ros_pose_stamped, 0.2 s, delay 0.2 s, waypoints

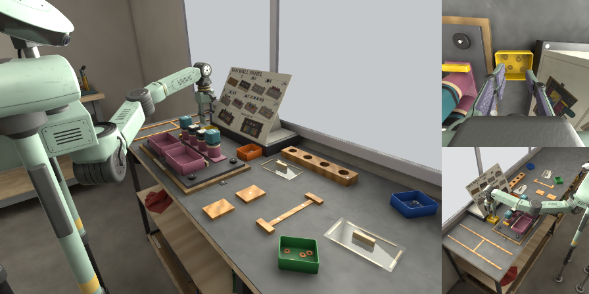R 790 366 87, 0 0 -100, 100 4 0, 40. Base. Camera 163 -751 514, 48 77 -42, 83 -55 -7
pose: {position: {x: 0.7900, y: 0.3663, z: 0.0867}, orientation: {x: 0.695, y: 0.719, z: -0.001, w: 0.001}}
gripper: {position: 0.0402}
base: {forward: 0.0000, left: 0.0000, turn_left: 0.000}

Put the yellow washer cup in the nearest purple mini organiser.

pose: {position: {x: 0.7890, y: 0.3656, z: 0.0877}, orientation: {x: 0.695, y: 0.719, z: 0.000, w: 0.001}}
base: {forward: -0.0001, left: 0.0003, turn_left: 0.000}
